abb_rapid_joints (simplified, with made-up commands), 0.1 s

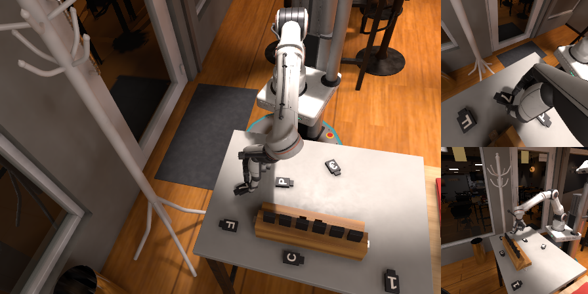R joints -25 30 79 -54 103 136, 653 147 918, 41 1 -91, -62 -73 -29, 15, tips 22 42 176, 22 93 177, 9 64 90, -14 60 80, -31 59 72. Torso joints 408. Base. Camera 1116 496 1900, -44 -42 -79, -56 82 -13
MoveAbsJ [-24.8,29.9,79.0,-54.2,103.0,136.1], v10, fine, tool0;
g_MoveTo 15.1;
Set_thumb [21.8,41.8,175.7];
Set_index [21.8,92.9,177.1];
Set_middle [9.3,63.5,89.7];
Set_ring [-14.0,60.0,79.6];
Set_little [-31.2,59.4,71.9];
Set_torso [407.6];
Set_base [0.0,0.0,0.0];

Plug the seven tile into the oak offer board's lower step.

MoveAbsJ [-20.6,25.4,80.9,-35.5,97.9,139.2], v800, fine, tool0;
g_MoveTo 0.0;
Set_thumb [23.7,63.3,169.6];
Set_index [24.8,71.9,171.0];
Set_middle [9.3,63.6,89.7];
Set_ring [-14.2,60.3,79.4];
Set_little [-30.7,59.4,71.8];
